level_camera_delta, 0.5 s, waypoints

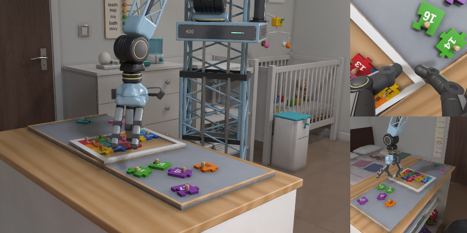R -129 388 1321, 1 100 1, -10 1 -99, 22, tips 0 -24 176, 30 124 158, 0 21 178, -30 123 159. Base. Camera 480, 0 24 97, 100 -1 0

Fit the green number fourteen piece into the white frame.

R520516388499567501501t500500500i500500500m500500500r500503497 B500500500
